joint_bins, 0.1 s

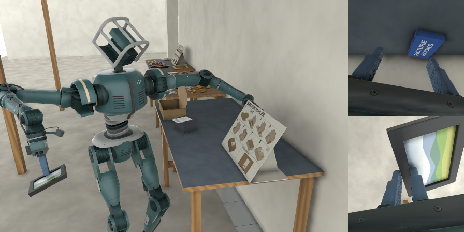R joints 54 110 -58 120 95 -66 -62, 341 -479 1012, 30 1 -95, 93 -24 29, 16. L joints 99 86 -133 56 100 -29 14, 383 793 876, 41 40 -82, -67 74 3, 74. Torso joints 409. Base. Camera 1397 -624 1567, -77 54 -34, 58 81 -2

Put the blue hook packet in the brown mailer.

128 128 128 128 128 128 128 0 125 131 128 127 136 139 120 172 128 128 128 128
